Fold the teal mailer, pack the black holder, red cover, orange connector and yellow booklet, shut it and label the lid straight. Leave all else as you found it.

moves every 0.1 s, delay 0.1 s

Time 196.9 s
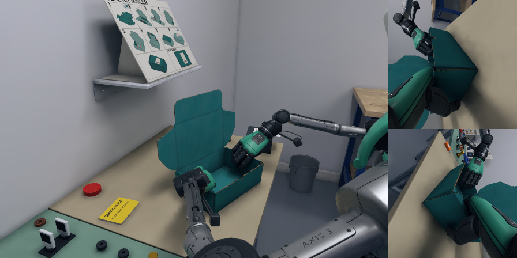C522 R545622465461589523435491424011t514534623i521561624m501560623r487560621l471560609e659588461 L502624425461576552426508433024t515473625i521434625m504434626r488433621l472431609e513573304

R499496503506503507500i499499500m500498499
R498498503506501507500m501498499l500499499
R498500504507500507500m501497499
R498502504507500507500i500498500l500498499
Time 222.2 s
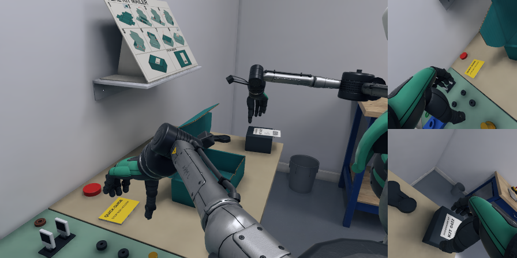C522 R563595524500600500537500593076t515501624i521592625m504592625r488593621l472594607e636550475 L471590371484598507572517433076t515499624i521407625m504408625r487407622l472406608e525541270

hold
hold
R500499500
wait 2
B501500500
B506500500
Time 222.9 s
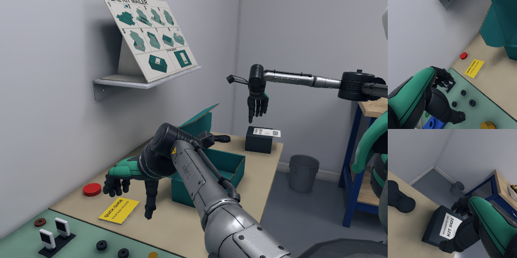C522 R563595524500600500537500593076t515501624i521592625m504592625r488593621l472594607e636550475 L471590371484598507572517433076t515499624i521407625m504408625r487407622l472406608e525541270

B514499500
B523498500
B529497500
B534497501
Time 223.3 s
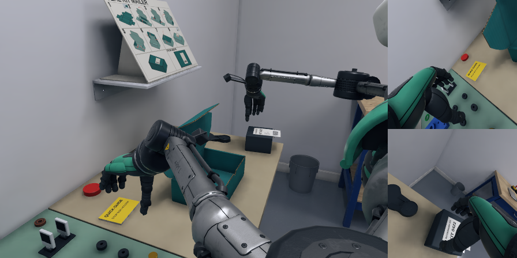C522 R559595528500600500537500593076t515501624i521592625m504592625r488593621l472594607e633550478 L467590375484598508572517433076t515499624i521407625m504408625r487407622l472406608e521541274

B537496501
B538496500
B536497500
B532497500
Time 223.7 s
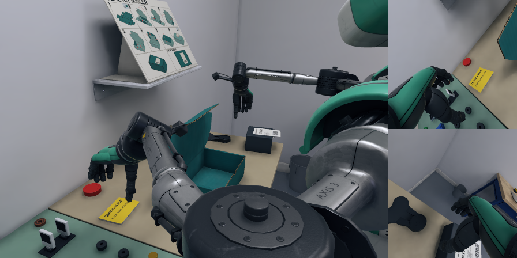C522 R547595541500600500537500593076t515501624i521592625m504592625r488593621l472594607e620550492 L455590388484598507572517433076t515499624i521407625m504408625r487407622l472406608e509541287

B527497501
L501499498 B519498500
B511500500
hold
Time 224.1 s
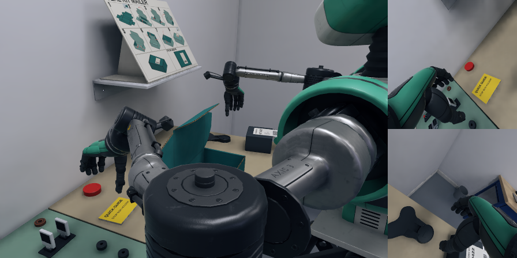C522 R541596548500600500537500593076t515501624i521592625m504592625r488593621l472594607e615550497 L449590394484598507572516433076t515499624i521407625m504408625r487407622l472406608e504541292

hold
hold
hold
hold
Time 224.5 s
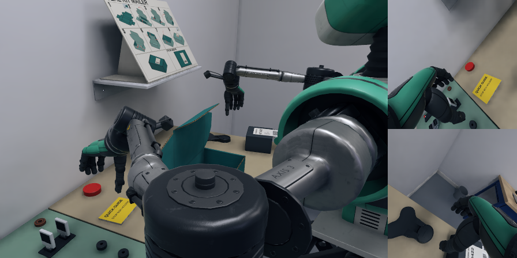C522 R542595547500600500537500593076t515501624i521592625m504592625r488593621l472594607e614550498 L449590393484598507572517433076t515499624i521407625m504408625r487407622l472406608e504541293

hold
hold
hold
R496519496
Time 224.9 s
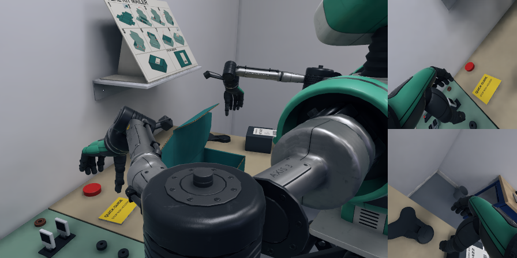C522 R541595547500600500537500593076t515501624i521592625m504592625r488593621l472594607e614550498 L449590394484598507572517433076t515499624i521407625m504408625r487407622l472406608e504541293

R491540493
R489554492500501500500
R490549493
R494531495
